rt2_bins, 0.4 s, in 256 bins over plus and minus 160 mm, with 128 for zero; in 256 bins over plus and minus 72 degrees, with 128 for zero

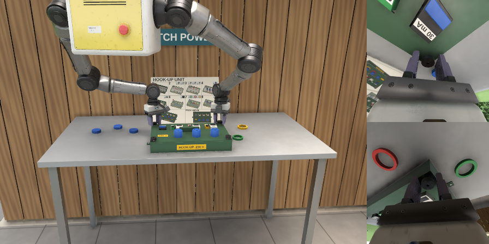R 440 -378 79, 0 0 -100, -16 -99 0, 36. L 348 -34 80, 0 0 -100, -72 69 0, 38. Base. Camera -1127 -470 614, 93 17 -33, 19 -98 0

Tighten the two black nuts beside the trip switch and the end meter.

0 128 128 128 128 128 127 255 128 128 128 128 128 127 254 128 128 128
